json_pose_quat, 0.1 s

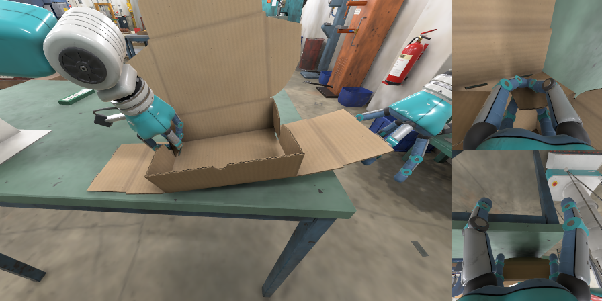R 430 -299 42, -1 47 -88, -72 61 34, 126, tips 0 -73 123, 73 0 123, 0 73 123, -72 0 123. L 466 118 36, 34 -21 -92, 68 73 8, 1, tips 0 7 122, 7 0 122, 0 -8 123, -7 0 122. Base. Head 0 40. Camera 161 0 269, 77 0 -64, 0 -100 0
{"right": {"position": [0.430, -0.299, 0.042], "rotation": [0.088, -0.379, 0.893, 0.225], "gripper": 0.126, "thumb": [0.000, -0.073, 0.123], "index": [0.073, 0.000, 0.123], "middle": [0.000, 0.073, 0.123], "ring": [-0.072, 0.000, 0.123]}, "left": {"position": [0.466, 0.118, 0.036], "rotation": [0.200, 0.364, 0.909, -0.034], "gripper": 0.001, "thumb": [0.000, 0.007, 0.122], "index": [0.007, 0.000, 0.122], "middle": [0.000, -0.008, 0.123], "ring": [-0.007, 0.000, 0.122]}, "base": [0.000, 0.000, 0.000], "head": [-0.001, 0.697]}

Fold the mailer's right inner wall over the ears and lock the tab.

{"right": {"position": [0.431, -0.291, 0.049], "rotation": [0.092, -0.378, 0.891, 0.235], "index": [0.072, 0.000, 0.123], "middle": [0.000, 0.072, 0.123]}, "left": {"position": [0.466, 0.115, 0.032], "rotation": [0.177, 0.369, 0.913, 0.007], "gripper": 0.000, "thumb": [0.000, -0.017, 0.103], "index": [-0.025, 0.000, 0.092], "middle": [0.000, 0.026, 0.091], "ring": [0.027, 0.000, 0.090]}}
